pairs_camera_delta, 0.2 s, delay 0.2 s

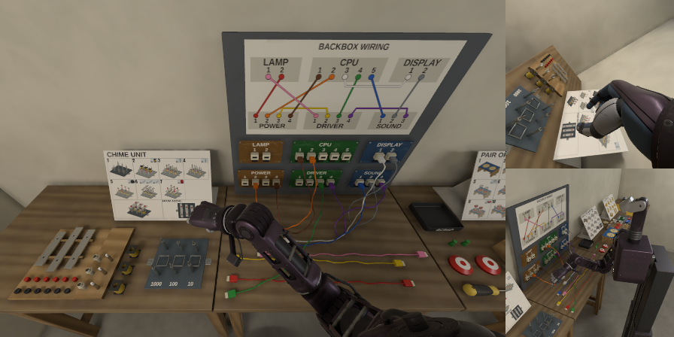R -142 155 555, -30 41 86, -91 -39 -14, 17, tips 13 18 104, 13 60 105, 5 36 62, -8 34 55, -18 33 50. Base. Head -18 43. Camera 1627, 0 -73 -68

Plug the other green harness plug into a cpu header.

position x=+5 y=+0 z=-1 rotation rx=+0.0 ry=-0.3 rz=+0.3 grip=-1 thumb thumb_x=+0 thumb_y=+0 thumb_z=+0 index index_x=+0 index_y=+0 index_z=+0 middle middle_x=+0 middle_y=+0 middle_z=+0 ring ring_x=+0 ring_y=+0 ring_z=-1 little little_x=+1 little_y=+0 little_z=-1 | base forward=-1 left=-2 turn_left=-0.1 | head pan=-0.1 tilt=+0.0
